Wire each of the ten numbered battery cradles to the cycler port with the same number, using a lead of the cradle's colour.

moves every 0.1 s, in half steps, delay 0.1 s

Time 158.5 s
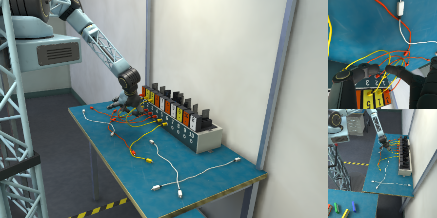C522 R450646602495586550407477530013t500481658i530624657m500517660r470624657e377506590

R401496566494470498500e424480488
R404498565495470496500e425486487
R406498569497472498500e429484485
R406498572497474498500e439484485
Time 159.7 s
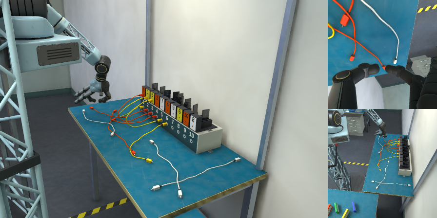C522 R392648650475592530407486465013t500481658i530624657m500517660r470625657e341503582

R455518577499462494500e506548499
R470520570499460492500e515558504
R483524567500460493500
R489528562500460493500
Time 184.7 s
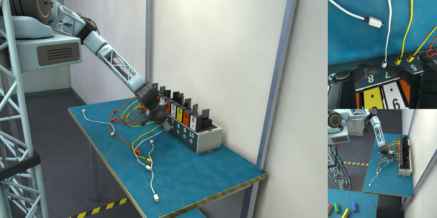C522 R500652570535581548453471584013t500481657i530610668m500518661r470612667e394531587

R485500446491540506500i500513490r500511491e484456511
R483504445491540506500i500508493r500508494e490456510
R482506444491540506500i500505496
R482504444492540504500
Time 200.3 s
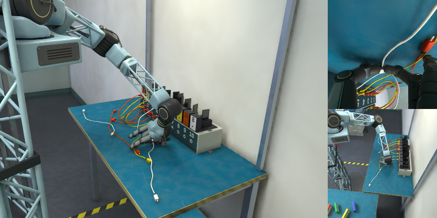C522 R485668557472584546405485471006t500483658i530610668m500513660r470610668e423544578

R504438501500512503500t500504497i500492505r500492505e495458516
R508448503499524504500t500505497i500492504m500492496r500492504
R510466503501532506500t500506496i500495502m500491495r500495502
R512482504501536506500t500507496i500497501m500489494r500497501
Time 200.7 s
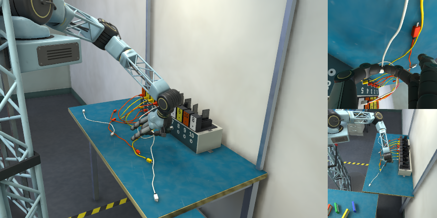C522 R486655558477584549403483482006t500483658i530599674m500513660r470599674e423533581

R513494502501538506500i500496501m500488494r500496501
R513496502501538506500t500508495m500487493
R513498502501538506500t500509495i500497501r500497501e510474503
R515498504501538506500
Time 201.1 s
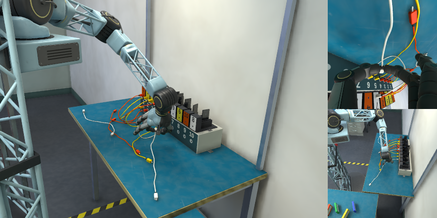C522 R489653558487583555403479509006t500483659i530595676m500513660r470595676e427527582

R515498504500538503500
R515500504502538504500
R515500504502538504500
R516504502502538504500
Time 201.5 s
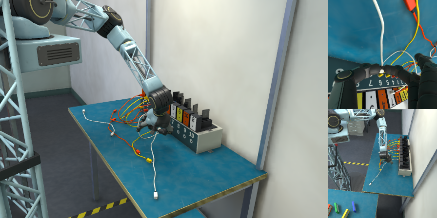C522 R492653559500582557409476534006t500484659i530594676m500513660r470594676e429521582

R515506504502538504500
R513510502503540502500
R513512502503540502500e506484499
R513514502503538502500e502486501
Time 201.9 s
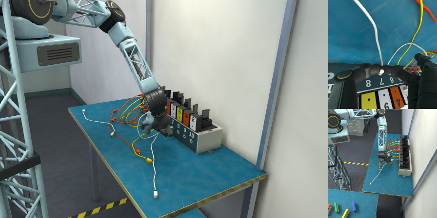C522 R495654560512581557421473555006t500484659i530594676m500513660r470594676e431517582

R515516504503536502500e506488499
R514520505503536502500e506490499
R517520508502528501500
R517518510502516501500
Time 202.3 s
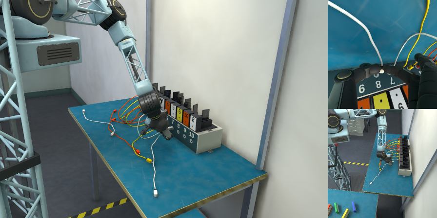C522 R499658561525580554439470573006t500484659i530594676m500513660r470594676e433515581

R512512507t500507496m500489494
R506506502500502500500t500505497m500492496r500499501
Rt500504497m500494497
Rr500501500
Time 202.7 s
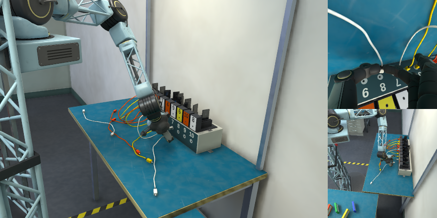C522 R501661562529580553444469577006t500483659i530594676m500513660r470594676e434515581

R502498501
R511498506i500501500
R522496511499502502500
R530496517
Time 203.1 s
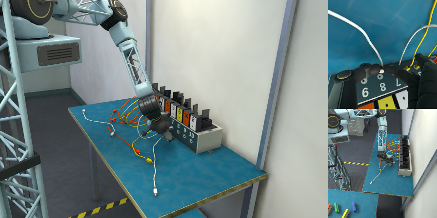C522 R502660562529580553444469577006t500483659i530595676m500513660r470595676e434515581

R533496520499502502500
R528498516
R522500511
R516500509
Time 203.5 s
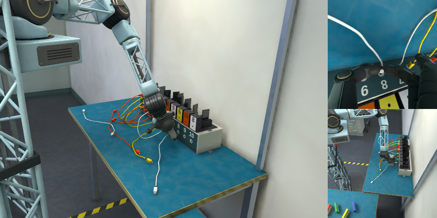C522 R508660566529581552446469578006t500483658i530595676m500513660r470595676e437512580

R512500507
R509500504
R506500505
R505498504
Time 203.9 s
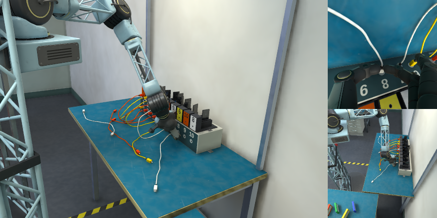C522 R511660567529581552446469578006t500483658i530595676m500513660r470595676e438512579

hold
R502500501t500505498m500492496
Rt500506497m500491495
Rt500508496i500501500m500488493r500501499
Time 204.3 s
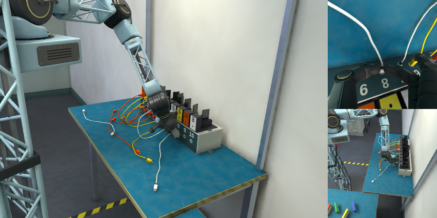C522 R511660568529581552446469578006t500483658i530595676m500513660r470595676e438512579

R505502504500498500500t500512493i500502499m500482489r500503498
R510504507500494500500t500516491m500476484r500502499
R513504512501494498500i500499500r500501500
R515502516501494498500r500499501
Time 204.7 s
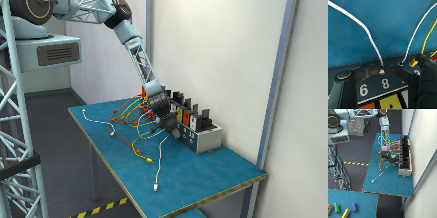C522 R512660568528581552445469577006t500484658i530597675m500513660r470597675e439513579

R517500518501494498500t500516490i500498501r500498501e501508498
R518500516501492498500r500498501
hold
hold
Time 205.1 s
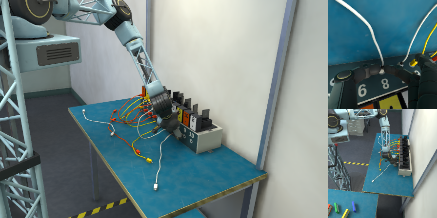C522 R513660569527580553441470575007t500484658i530595676m500513660r470596676e439514579

R504500508t500512493m500481489
R495500504t500504498m500493497
R493500502t500499500m500500501
R492498501m500501500
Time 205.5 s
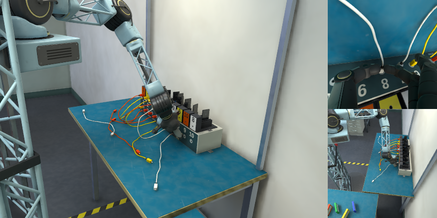C522 R513660569527580554441470575006t500483658i530595676m500513660r470595676e439514579

R488490493t500499500m500502500
R484480485t500499500
R476464482t500497500m500503500
R466454485497496500500t500498500i500510495m500503500r500510495
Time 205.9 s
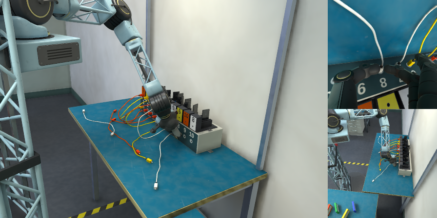C522 R511658568527580554440469574009t500482658i530595676m500514661r470595676e438513579

R441458499494492501500i500519490r500517491e450462523
R416466515492490501500t500500499i500523486r500520488e428460529
R398476526492490501500r500516489e414462531
R395480534492488501500i500511491m500500499r500513490
